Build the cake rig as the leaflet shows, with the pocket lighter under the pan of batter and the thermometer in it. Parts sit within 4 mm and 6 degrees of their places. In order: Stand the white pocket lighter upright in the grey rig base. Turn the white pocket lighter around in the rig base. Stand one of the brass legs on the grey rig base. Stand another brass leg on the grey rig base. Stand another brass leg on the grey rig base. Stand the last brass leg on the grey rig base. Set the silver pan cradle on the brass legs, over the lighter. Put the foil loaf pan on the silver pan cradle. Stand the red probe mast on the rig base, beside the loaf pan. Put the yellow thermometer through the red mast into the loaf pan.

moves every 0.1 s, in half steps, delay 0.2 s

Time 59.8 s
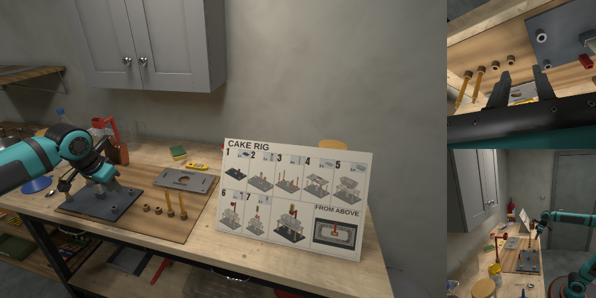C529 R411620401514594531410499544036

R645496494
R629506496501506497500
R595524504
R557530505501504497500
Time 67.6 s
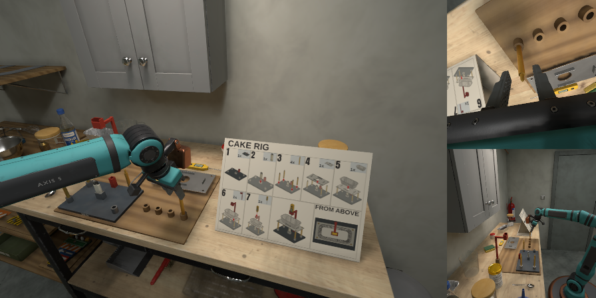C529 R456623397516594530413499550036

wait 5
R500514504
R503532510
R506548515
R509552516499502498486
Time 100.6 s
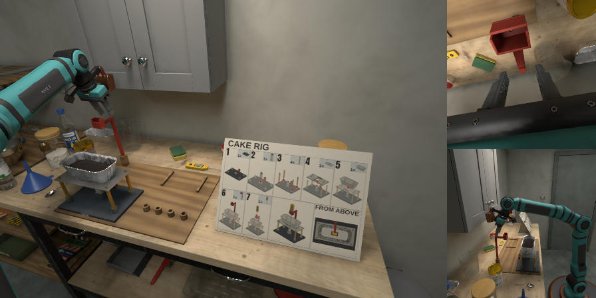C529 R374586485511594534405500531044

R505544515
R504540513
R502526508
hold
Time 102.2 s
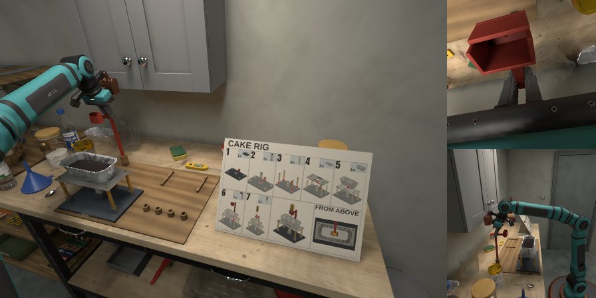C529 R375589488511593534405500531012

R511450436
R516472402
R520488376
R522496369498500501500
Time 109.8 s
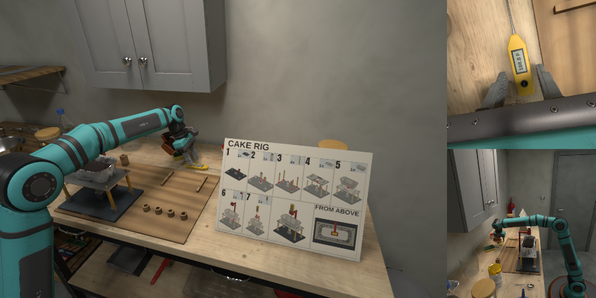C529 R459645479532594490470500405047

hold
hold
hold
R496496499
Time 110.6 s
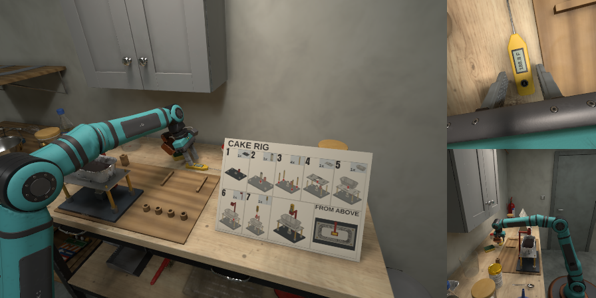C529 R459645479532594490470500405047

R501510497
R507524496
R511534494
R511532494500502500496
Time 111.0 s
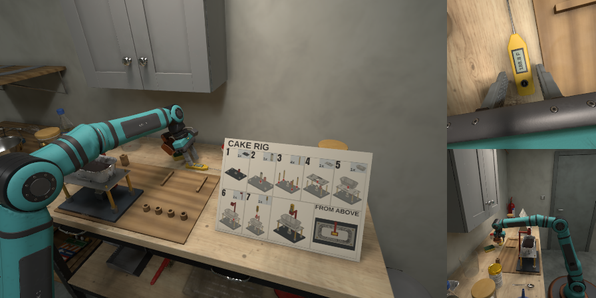C529 R459646479532594490470500405047

R505522496
R501510497
R499502498
hold
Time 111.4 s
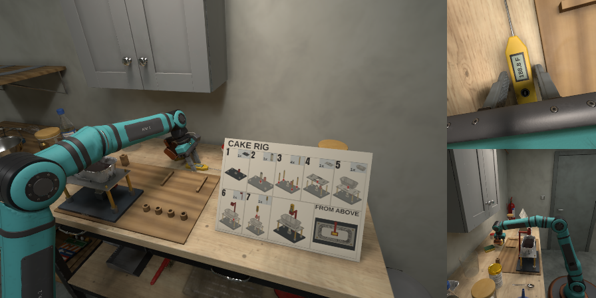C529 R461651478532594489469500405043

R499498498500500500493
hold
R497498499500500500493
hold
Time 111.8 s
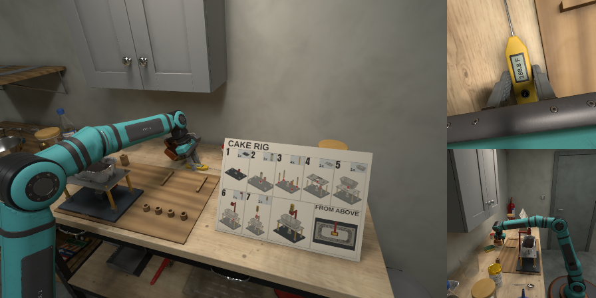C529 R462652478532594489469500405036

R497496499500498500493
hold
R497492499
R497472497502502499500
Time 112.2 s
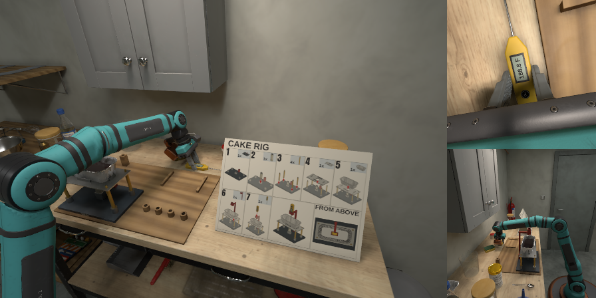C529 R461652478532594489469500405032

R494450495504502499500
R483440493514508498500
R471444488524514496500
R458454482534520495500
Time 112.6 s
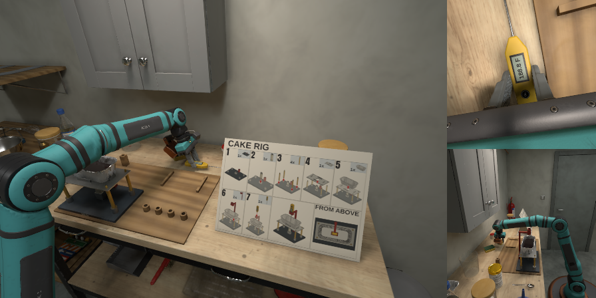C529 R461647478532594491469501405032

R451452475539524496500
R442440467540526499500
R435424461540526502500
R428410455539526503500
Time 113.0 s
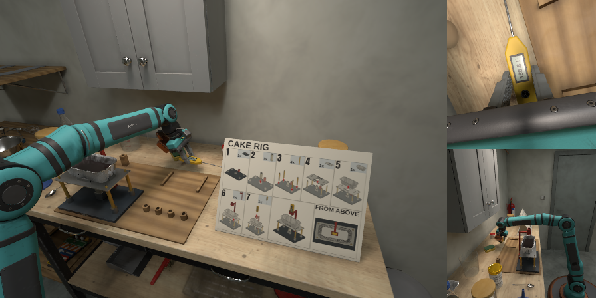C529 R455639475534594504458520411032

R426402454540526505500
R424398454539526506500
R425398453540526508500
R424398453540526509500
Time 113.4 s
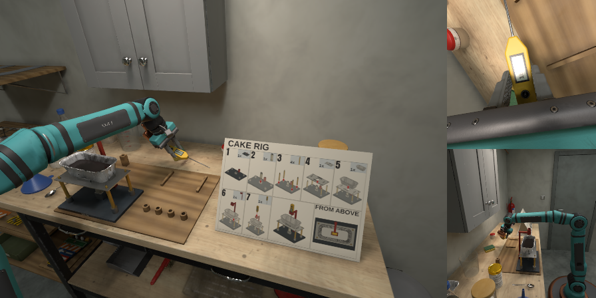C529 R443625468535591521445538426032

R427398452541526509500
R426398453540526511500
R425398452539524512500
R425398453539524514500
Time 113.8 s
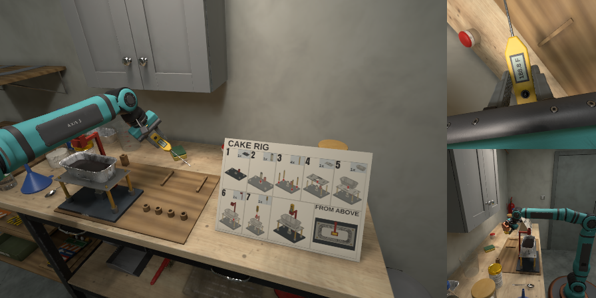C529 R430608461535586537432550446032

R426396453540522516500
R425396453539522516500
R425396452538522517500
R426396451540520518500
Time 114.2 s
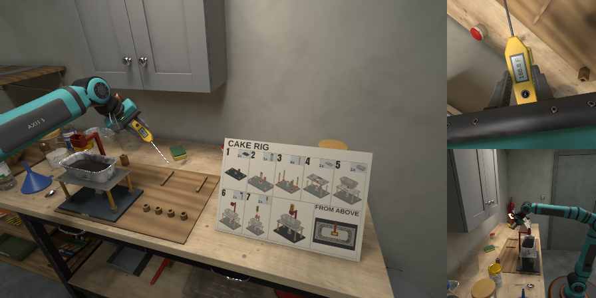C529 R418590453534579551422554469032

R426396451540520519500
R426396451541518520500
R426396450540518521500
R425396449539516523500
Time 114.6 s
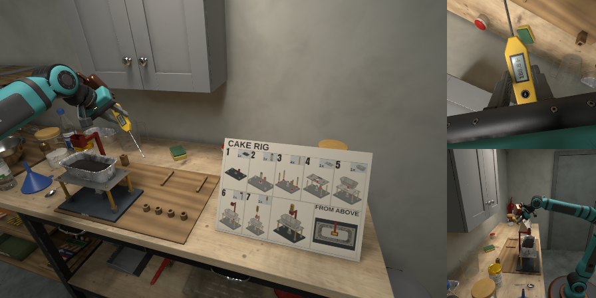C529 R405573445533569564414550491032

R426394450540516522500
R426394451539516524500
R427396451539514524500
R426398450538512525500
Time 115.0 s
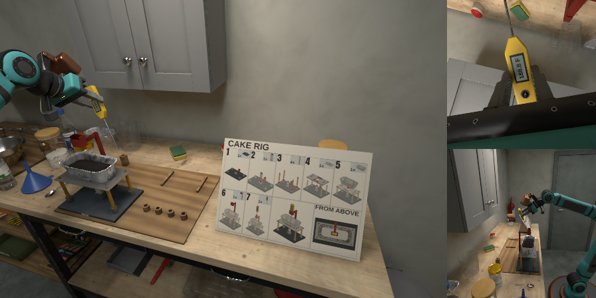C529 R393556437532557575408538511032

R430402452539512525500
R438424460539510528500
R452454473536510530500
R467488484530506525500
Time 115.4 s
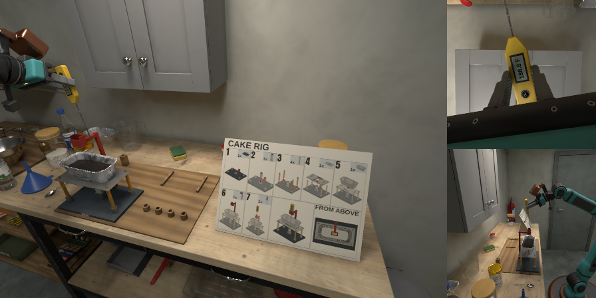C529 R380539429531544584405520525032

R479512492522504518500
R488516495
hold
hold
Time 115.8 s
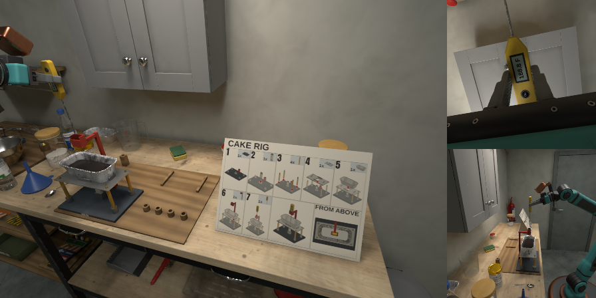C529 R375537426529534589405502531032

hold
R500500500
hold
hold
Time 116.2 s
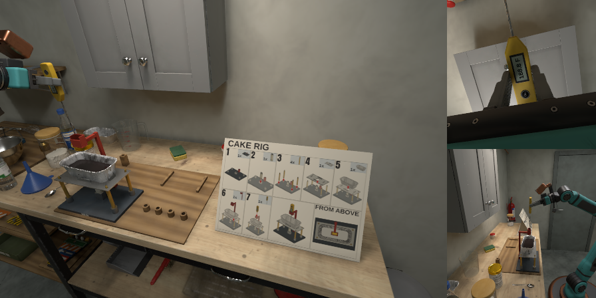C529 R374537426529533590405500531032

hold
R502500499
hold
hold
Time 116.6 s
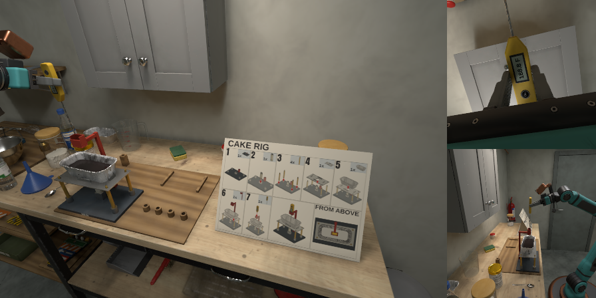C529 R374537426529533590405500531032

R499500498500502500500
hold
hold
hold
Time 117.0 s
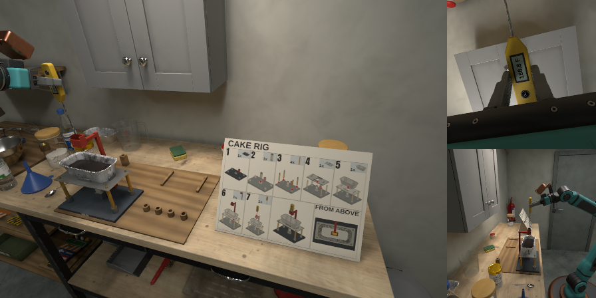C529 R375538426530533590405500531032

R501508502499498503500
R502518506
R502528506
R501534502
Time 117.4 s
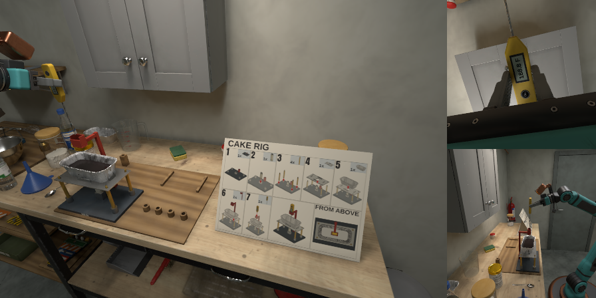C529 R375539426529534590405500531032

R499538498
R499540498
R499538498
R498536501
